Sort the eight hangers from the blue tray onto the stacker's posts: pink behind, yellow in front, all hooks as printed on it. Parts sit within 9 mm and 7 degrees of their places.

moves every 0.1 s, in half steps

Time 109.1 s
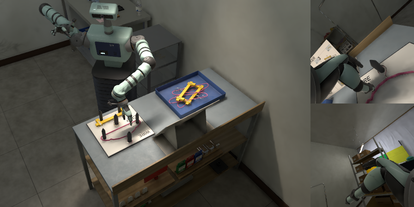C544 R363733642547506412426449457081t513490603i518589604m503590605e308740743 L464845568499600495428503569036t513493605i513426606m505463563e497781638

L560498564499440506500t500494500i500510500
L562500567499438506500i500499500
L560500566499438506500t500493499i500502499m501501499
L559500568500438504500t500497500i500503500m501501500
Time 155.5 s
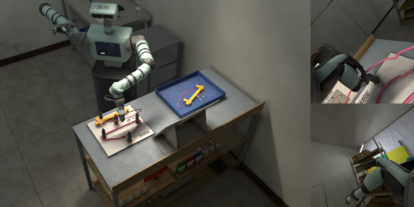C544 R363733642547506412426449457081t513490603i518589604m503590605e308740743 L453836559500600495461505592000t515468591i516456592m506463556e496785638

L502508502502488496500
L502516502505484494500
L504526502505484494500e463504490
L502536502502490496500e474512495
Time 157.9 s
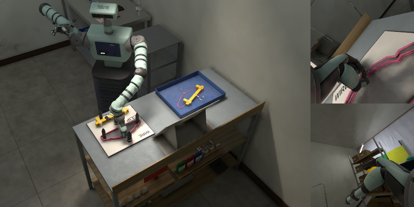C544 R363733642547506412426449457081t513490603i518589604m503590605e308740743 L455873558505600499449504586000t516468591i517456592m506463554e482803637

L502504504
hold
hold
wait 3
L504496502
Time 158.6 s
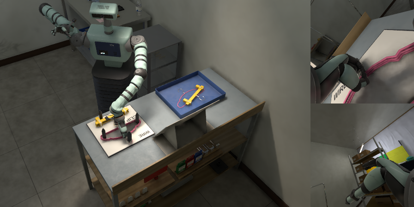C544 R363733642547506412426449457081t513490603i518589604m503590605e308740743 L455874558505600498449504586000t516468591i518456592m506462553e482804637

hold
hold
hold
Lt500497499i499504498
Lt499500500i500501500
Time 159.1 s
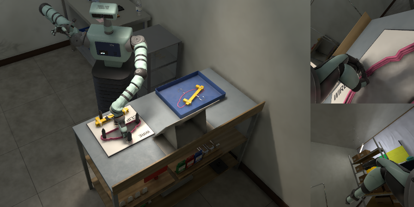C544 R363733642547506412426449457081t513490603i518589604m503590605e308740743 L455874558505600498449504586000t516468591i517456592m506462553e482804637

Lt500501500i500499500
Lt501502500i501498500
Lt501503500i501497500
Lt500504500i500496500
Lt499506500i499491500m500501504
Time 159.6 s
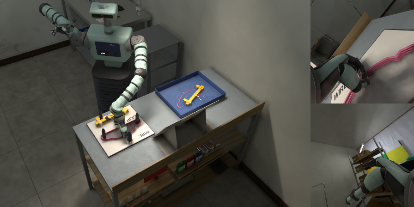C544 R363733642547506412426449457081t513490603i518589604m503590605e308740743 L455874558505600498449504586001t516471591i518453592m506462553e482804637

Lt499504500i498493500m500502506
Li497495500m500501506
Lm500500505
L502488502m500500504
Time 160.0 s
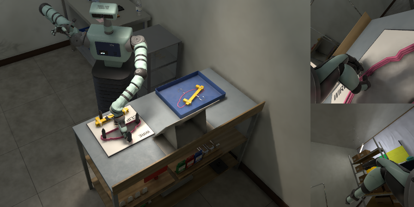C544 R363733642547506412426449457081t513490603i518589604m503590605e308740743 L455874558505600498449504586008t515475591i515446592m506464560e482804637

L502474504
L500450504
L500422502
L502406502
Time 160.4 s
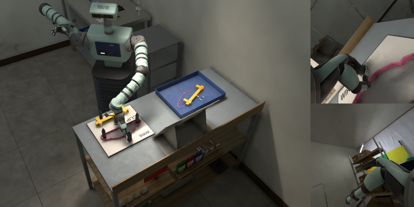C544 R363733642547506412426449457081t513490603i518589604m503590605e308740743 L455864558505600498449504586008t515475591i515446592m506464562e485797636

L502402502t499500499
L502416502
L502438504
L502462502
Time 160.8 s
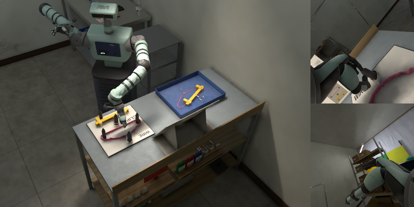C544 R363733642547506412426449457081t513490603i518589604m503590605e308740743 L455846559505600498449504586008t514475590i515446592m506464562e488785636

hold
hold
hold
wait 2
Lt501502504i499496504
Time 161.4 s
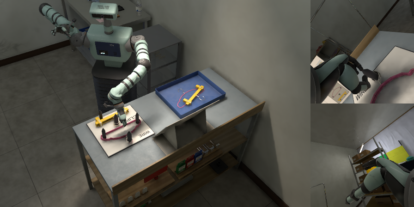C544 R363733642547506412426449457081t513490603i518589604m503590605e308740743 L455845559505600498449504586008t514475590i515446592m506464562e488785636

Lt500512511i497486511
Lt501521514i498473512
Lt500528509i499473507
Lt498524503i500480501
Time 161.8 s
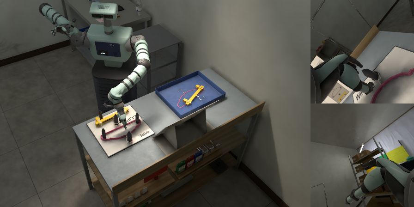C544 R363733642547506412426449457081t513490603i518589604m503590605e308740743 L455845559505600498449504586041t515495604i512420605m506464562e488785636

hold
Lt498507499
hold
hold
L515496514t500496501i500503501
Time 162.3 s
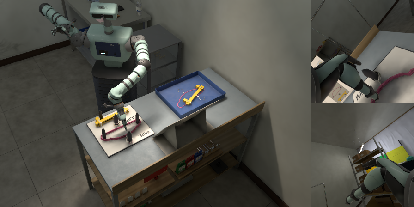C544 R363733642547506412426449457081t513490603i518589604m503590605e308740743 L455845559505600498449504586060t513510603i512413604m506464562e488785636

L531498527500498500500t500491501i500509501
L556498546502494502500t500486501i500512501e567492517
L576498562504492502500t500487500i500510500
L589500569504490502500t500489500
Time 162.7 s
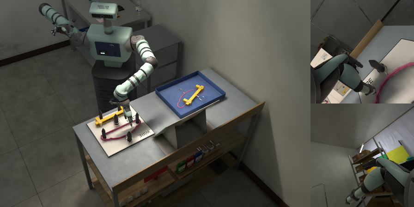C544 R363733642547506412426449457081t513490603i518589604m503590605e308740743 L466845568504600499446503584040t513497605i512426606m506464562e503782640

L595502576504490504500t500489500i500506499
L595500578506490505500t500494500i500509500
L595500578506490503500t500496500i500503500
L595500578506490503500t500497500i500504500
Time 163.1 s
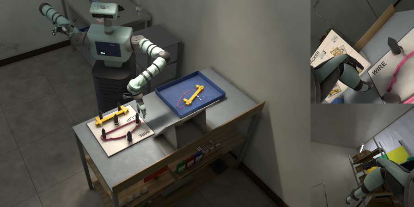C544 R363733642547506412426449457081t513490603i518589604m503590605e308740743 L487846584501600501440500580027t513488605i512433606m506464562e524778652

L595500576506490503500i500503500
L595500576504490502500t500499500i500503500
L595502578504490504500t500498500i500504500
L595502578504490504500t500499500i500500499
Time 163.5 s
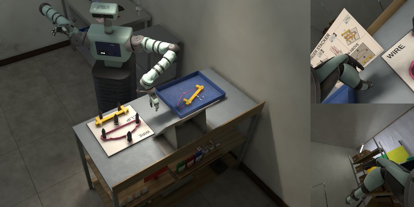C544 R363733642547506412426449457081t513490603i518589604m503590605e308740743 L508847600498600503435496576024t513486605i512436606m506464562e539775670

L595502578506490503500t500500499i500499500
L595502578506490503500t500501500
L593506576504490502500
L591512576502492502500
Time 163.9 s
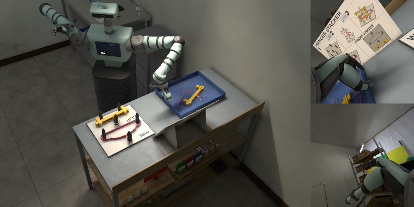C544 R363733642547506412426449457081t513490603i518589604m503590605e309740742 L529848617496600506430493571024t513486604i512435606m506464562e548771691

L591516576502492502500
L591518576504492502500
L591516576504492502500
L591516576502492502500
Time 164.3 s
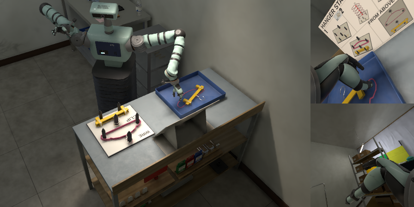C544 R363733642547506412426449457081t513490603i518589604m503590605e309740742 L550852633493599507426490566025t513486605i512435606m506464562e550767708

L591518576502492504500e496490558
L591518576502492504500e495494550
L589518575502492502500e494494538
L587518573502492500500
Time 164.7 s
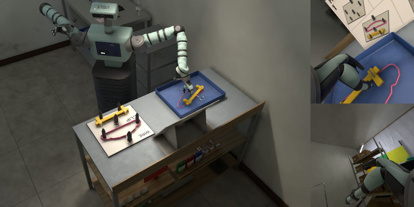C544 R363733642547506412426449457081t513490603i518589604m503590605e309740742 L570857649490599508422487562025t513486605i512435606m506464562e549765718

L579520568500492502500
L561528554500494502500
L541532536
L520528518
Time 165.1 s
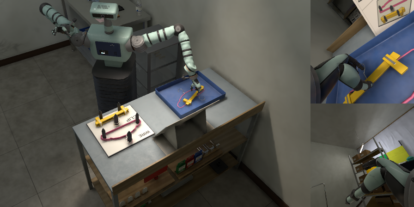C544 R363733642547506412426449457081t513490603i518589604m503590605e309740742 L584864661488599508420486558025t513486605i512435606m506464562e549765718

L503520506
L498510502
hold
hold
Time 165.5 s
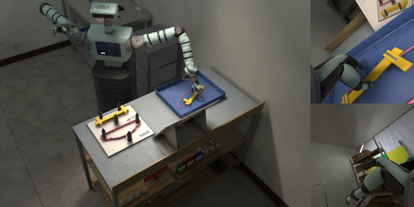C544 R363733642547506412426449457081t513490603i518589604m503590605e309740742 L585868661488599508420486558025t513486605i512435606m506464562e549766716

hold
hold
hold
L496496500
hold
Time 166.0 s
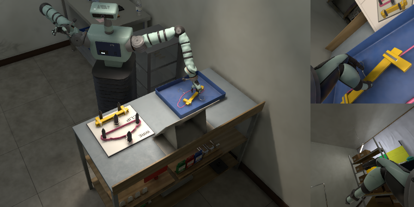C544 R363733642547506412426449457081t513490603i518589604m503590605e309740742 L585868661488599508420486558025t513486605i512435606m506464562e549766716

hold
hold
L498504504502498500500
L498514504502496500500
L498522502502496500500
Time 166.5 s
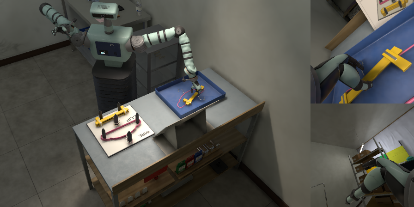C544 R363733642547506412426449457081t513490603i518589604m503590605e309740742 L585870661488599508419485557025t513486605i512435606m506464562e550767715

L496524502
L496518502e503504474
L498510502
L498504502
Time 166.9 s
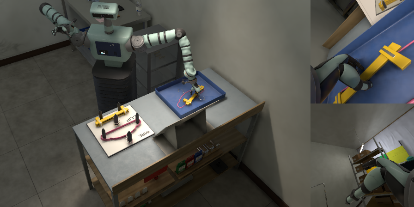C544 R363733642547506412426449457081t513490603i518589604m503590605e309740742 L584874661487599509419485556025t513486605i512435606m506464562e550768710

hold
hold
Lt500497500i500504500
Lt500494500i500506500
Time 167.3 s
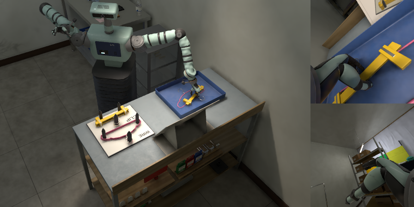C544 R363733642547506412426449457081t513490603i518589604m503590605e309740742 L584875661488599509419485556022t513485605i512437606m506464562e550769709

Li500507500
Lt500495500i500507500
Lt500496500i500507500
Lt500496500i501507500
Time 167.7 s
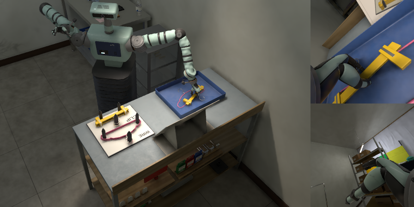C544 R363733642547506412426449457081t513490603i518589604m503590605e309740742 L584875661488599509419485556013t513480605i512445606m506464562e550769709

Lt500495500
Lt500493498i501509497
Lt501481494i503520492m500500498
Lt503470487i506530484m500500497
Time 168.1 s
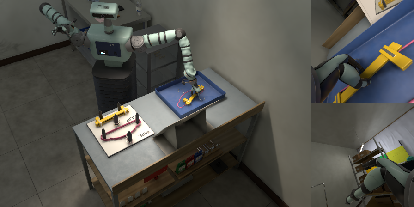C544 R363733642547506412426449457081t513490603i518589604m503590605e309740742 L584875661488599509419485556010t513479604i513448605m506464561e550769709

Lt504467486i506531484
L498492502t504467485i507531483m500500497
L498486502
L498476504500498500500m500500497
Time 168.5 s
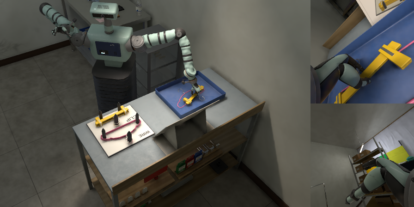C544 R363733642547506412426449457081t513490603i518589604m503590605e309740742 L584873661488599509419485556009t513477604i513448605m506464558e550768710

L500466504
L498452502
L498440502m500500497
L498438502
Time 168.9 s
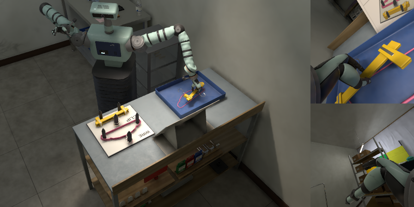C544 R363733642547506412426449457081t513490603i518589604m503590605e309740742 L584863661488599509418485555009t513477604i513448605m506463555e548764716

L498442502
L498456502
L498472502t504468486m500499499
L500484502
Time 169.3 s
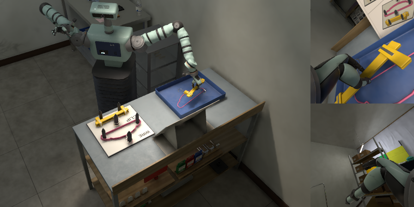C544 R363733642547506412426449457081t513490603i518589604m503590605e309740742 L584855661488599509418485556010t513477604i513448605m506463553e546760721

hold
hold
hold
L485492490500502500500
L468490477500504500500
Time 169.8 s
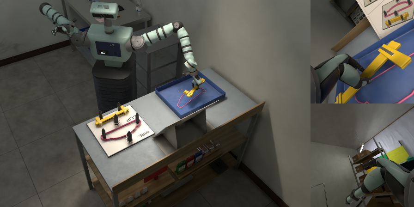C544 R363733642547506412426449457081t513490603i518589604m503590605e309740742 L583855660487599509419485556010t513477604i513448605m506462553e546760721

L444486462500506498500
L425482446498506498500e503504492
L414480437498508498500e506510484
L408478432500508498500e507512471
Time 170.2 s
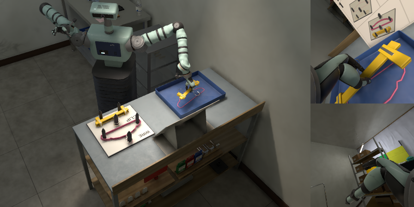C544 R363733642547506412426449457081t513490603i518589604m503590605e309740742 L568852649490599509421486560010t513477604i513448605m506462553e547761719

L406478432500508498500e510514461
L408478432500510498500
L408478432500510500500
L408480432498510500500
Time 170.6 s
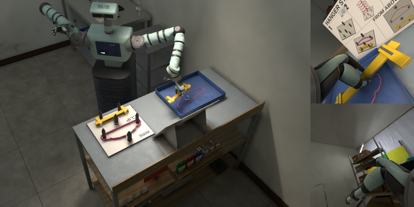C544 R363733642547506412426449457081t513490603i518589604m503590605e309740742 L548848634492599510425487565010t513478604i513448605m506462553e549764709

L408480434498508498500
L404480440500508498500
L398486451500508498500
L395490463498508498500
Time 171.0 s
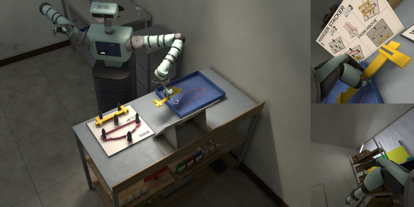C544 R363733642547506412426449457081t513490603i518589604m503590605e309740742 L527845621494599510429489570010t513478604i513448605m506462553e548770693

L390494471498508498500
L388496478498508500500
L385498480500508500500e465524414
L385498482500508498500
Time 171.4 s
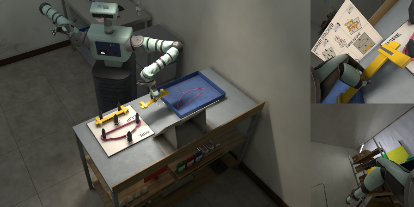C544 R363733642547506412426449457081t513490603i518589604m503590605e309740742 L502844615496599510433490574010t513478604i513448605m506462553e543777675

L385498482498506498500
L385498480500506500500
L385498480500508500500
L387498482498508500500
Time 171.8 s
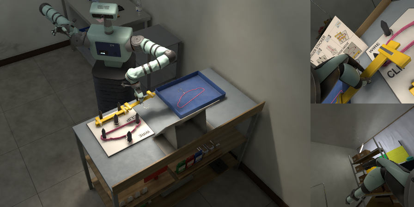C544 R363733642547506412426449457081t513490603i518589604m503590605e309740743 L476845611498599510437491577010t513478604i513448605m506462553e528781656

L387498482498508500500e411496431
L387498482498508498500e400476437
L391496481498506498500e397482447
L400496480498504500500e404486460
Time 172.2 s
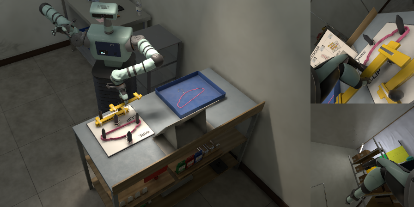C544 R363733642547506412426449457081t513490603i518589604m503590605e309740743 L451845607500600509441493580010t513478604i513448605m506462553e506779642

L414498479500504502500
L426498478
L438498478
L448498479
